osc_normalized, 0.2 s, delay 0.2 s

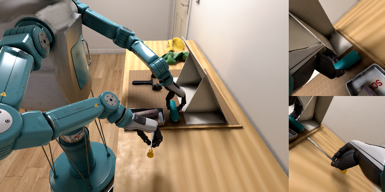R 421 -356 102, 21 -3 -98, 96 -16 21, 1, tips 16 39 124, 22 55 126, 4 55 125. L 555 -100 43, -13 -7 -99, -99 2 12, 29, tips 15 -24 124, 21 -67 125, 4 -68 125. Camera 368 -809 638, 5 81 -59, 100 -6 0

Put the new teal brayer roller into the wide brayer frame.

[0.034, 0.144, -0.013, 0.000, 0.000, 0.021, 0.99, 0.000, 0.000, 0.000, 0.000, 0.000, 0.000, 0.000, 0.000, 0.000, -0.021, 0.137, 0.098, 0.000, 0.000, 0.000, 0.71, 0.000, 0.000, 0.000, 0.000, 0.000, 0.000, 0.000, 0.000, 0.000]
